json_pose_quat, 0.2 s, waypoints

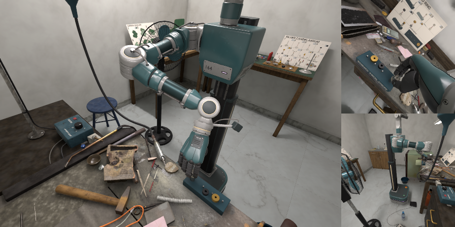R 425 174 877, 1 3 -100, 96 28 2, 13, tips 16 33 124, 21 60 126, 4 61 125, -12 54 122, -28 56 110. Base. Camera 765 334 1371, -62 -53 -58, -68 74 5
{"arm": {"position": [0.425, 0.174, 0.877], "rotation": [0.005, -0.601, -0.799, -0.016], "gripper": 0.013, "thumb": [0.016, 0.033, 0.124], "index": [0.021, 0.060, 0.126], "middle": [0.004, 0.061, 0.125], "ring": [-0.012, 0.054, 0.122], "little": [-0.028, 0.056, 0.110]}, "base": [0.000, 0.000, 0.000]}

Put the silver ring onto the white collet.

{"arm": {"position": [0.425, 0.173, 0.877], "rotation": [0.006, -0.597, -0.802, -0.016], "gripper": 0.001, "thumb": [0.016, 0.035, 0.124], "index": [0.021, 0.059, 0.126], "middle": [0.004, 0.060, 0.125], "ring": [-0.013, 0.054, 0.122]}}
